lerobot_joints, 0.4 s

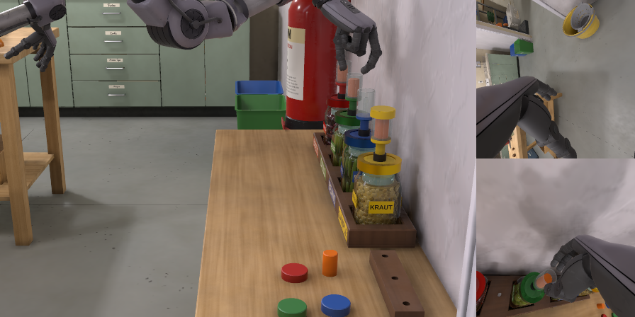R joints 37 2 69 -34 -93 66, 612 -382 241, 0 0 -100, 30 -95 0, 33, tips 15 22 125, 23 70 125, 5 71 126, -11 40 62, -27 38 56. L joints -16 15 124 -20 -101 -1, 274 436 180, -48 48 -73, -87 -29 39, 96, tips 15 12 123, 26 -105 124, 5 -106 125, -16 -106 122, -40 -102 103. Torso joints 738. Base. Camera -479 -1228 507, 63 70 -33, 74 -67 0
{"right_j1.pos": 37.2, "right_j2.pos": 1.6, "right_j3.pos": 69.0, "right_j4.pos": -33.5, "right_j5.pos": -92.6, "right_j6.pos": 65.9, "right_grip.pos": 35, "right_thumb_x.pos": 14.6, "right_thumb_y.pos": 22.1, "right_thumb_z.pos": 125.0, "right_index_x.pos": 22.6, "right_index_y.pos": 70.2, "right_index_z.pos": 125.4, "right_middle_x.pos": 5.0, "right_middle_y.pos": 70.7, "right_middle_z.pos": 125.8, "right_ring_x.pos": -11.4, "right_ring_y.pos": 40.2, "right_ring_z.pos": 61.7, "right_little_x.pos": -27.2, "right_little_y.pos": 37.8, "right_little_z.pos": 56.4, "left_j1.pos": -15.9, "left_j2.pos": 15.2, "left_j3.pos": 124.4, "left_j4.pos": -20.1, "left_j5.pos": -101.3, "left_j6.pos": -1.1, "left_grip.pos": 100, "left_thumb_x.pos": 15.0, "left_thumb_y.pos": 12.0, "left_thumb_z.pos": 123.1, "left_index_x.pos": 25.9, "left_index_y.pos": -105.4, "left_index_z.pos": 124.4, "left_middle_x.pos": 5.0, "left_middle_y.pos": -106.2, "left_middle_z.pos": 125.3, "left_ring_x.pos": -16.1, "left_ring_y.pos": -106.4, "left_ring_z.pos": 121.7, "left_little_x.pos": -39.7, "left_little_y.pos": -102.0, "left_little_z.pos": 103.2, "t1.pos": 738.2, "forward.pos": 0.0, "left.pos": 0.0, "turn_left.pos": 0.0}

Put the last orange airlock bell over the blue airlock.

{"right_j1.pos": 25.7, "right_j2.pos": 3.2, "right_j3.pos": 88.0, "right_j4.pos": -35.6, "right_j5.pos": -97.4, "right_j6.pos": 64.7, "right_grip.pos": 40, "right_thumb_x.pos": 14.6, "right_thumb_y.pos": 20.4, "right_thumb_z.pos": 124.0, "right_index_x.pos": 23.0, "right_index_y.pos": 73.1, "right_index_z.pos": 125.4, "right_middle_x.pos": 5.0, "right_middle_y.pos": 73.2, "right_middle_z.pos": 125.8, "right_ring_x.pos": -11.4, "right_ring_y.pos": 40.1, "right_ring_z.pos": 65.7, "right_little_x.pos": -27.2, "right_little_y.pos": 37.4, "right_little_z.pos": 58.8, "left_j1.pos": -15.8, "left_j2.pos": 15.2, "left_j3.pos": 124.4, "left_j4.pos": -20.2, "left_j5.pos": -101.3, "left_j6.pos": -1.1, "left_grip.pos": 100, "left_thumb_x.pos": 15.0, "left_thumb_y.pos": 12.0, "left_thumb_z.pos": 123.1, "left_index_x.pos": 25.9, "left_index_y.pos": -105.4, "left_index_z.pos": 124.4, "left_middle_x.pos": 5.0, "left_middle_y.pos": -106.2, "left_middle_z.pos": 125.3, "left_ring_x.pos": -16.1, "left_ring_y.pos": -106.4, "left_ring_z.pos": 121.7, "left_little_x.pos": -39.7, "left_little_y.pos": -102.0, "left_little_z.pos": 103.2, "t1.pos": 738.2, "forward.pos": 0.0, "left.pos": -0.1, "turn_left.pos": 0.0}
